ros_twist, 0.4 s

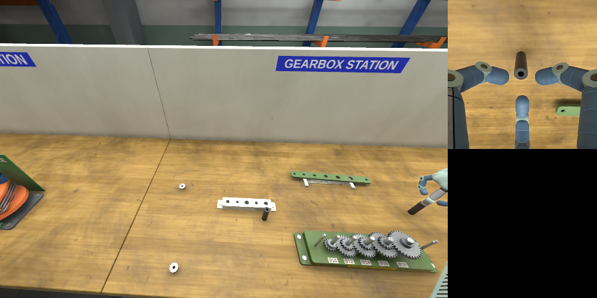R 447 -497 91, -1 1 -100, 50 87 0, 36, tips 0 -26 133, 22 13 133, -22 13 132. Base. Camera 58 214 646, 75 4 -66, 6 -100 0

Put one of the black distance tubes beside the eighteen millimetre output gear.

twist: {linear: {x: 0.002, y: -0.002, z: -0.009}, angular: {x: 0.00, y: 0.00, z: 0.00}}
gripper: {position: 0.036}
thumb: {thumb_x: 0.000, thumb_y: 0.002, thumb_z: -0.001}
index: {index_x: 0.000, index_y: 0.000, index_z: 0.000}
middle: {middle_x: 0.000, middle_y: 0.000, middle_z: 0.000}
cmd_vel: {linear: {x: 0.000, y: 0.000}, angular: {z: 0.000}}
